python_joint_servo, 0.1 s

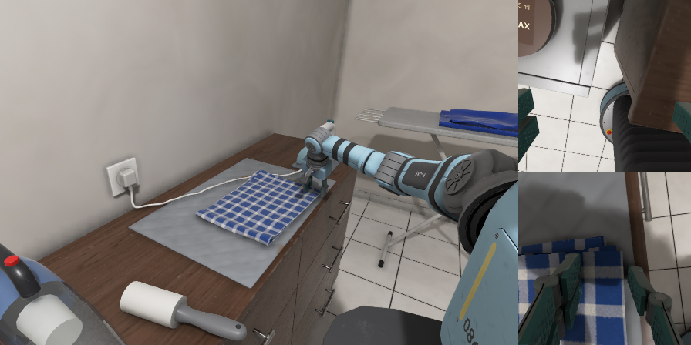R joints 20 66 59 37 -83 82, 307 -715 36, 1 -44 -90, -94 31 -16, 45. L joints 70 0 45 0 -115 0, 553 212 110, 0 0 -100, 0 -100 0, 120. Torso joints 373. Camera 229 183 512, 27 -86 -43, -95 -31 2
right.servo_j([0.349, 1.153, 1.026, 0.647, -1.444, 1.434])
right.gripper.move(0.045)
left.servo_j([1.228, -0.001, 0.779, -0.001, -2.009, -0.001])
left.gripper.move(0.120)
torso.move(0.373)

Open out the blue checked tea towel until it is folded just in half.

right.servo_j([0.349, 1.144, 1.020, 0.640, -1.436, 1.435])
